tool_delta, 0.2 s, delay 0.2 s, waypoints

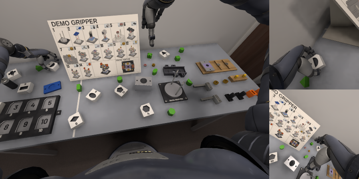R 50 218 388, 0 100 0, -15 0 99, 96, tips 15 -12 123, 21 106 124, 4 106 125, -13 107 122, -28 104 102. L -516 479 496, 0 100 0, -33 0 -94, 56, tips 15 -13 125, 23 -84 125, 6 -85 125, -10 -40 65, -21 -39 58. Base. Camera 503, 0 84 55, 100 0 0

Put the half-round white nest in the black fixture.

R500500500 L500500502500500500509t500506500i500496500m500499501r500501501l500501501 B500500500
